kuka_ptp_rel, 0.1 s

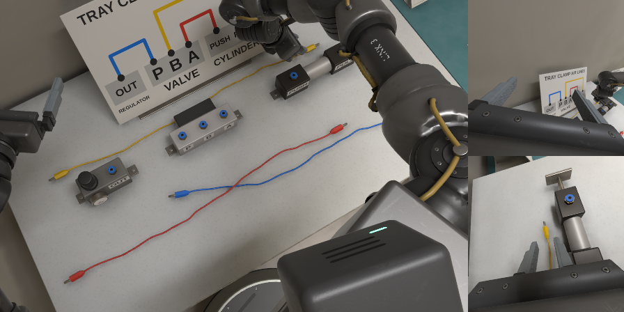R joints 67 37 -106 54 -80 -25 45, 480 -564 61, -20 -56 -81, -94 33 0, 31. L joints 42 4 -16 94 -59 -35 -134, 667 -17 397, 59 -76 -27, -79 -61 -1, 110. Torso joints 930. Camera 154 34 1119, 22 -25 -94, -75 -66 0

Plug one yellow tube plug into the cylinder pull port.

R: PTP_REL {A1 -0.15, A2 0.06, A3 -0.04, A4 -0.26, A5 0.34, A6 0.04, A7 -0.32}
L: PTP_REL {A1 0.00, A2 -0.03, A3 -0.04, A4 0.06, A5 0.01, A6 -0.08, A7 0.02}
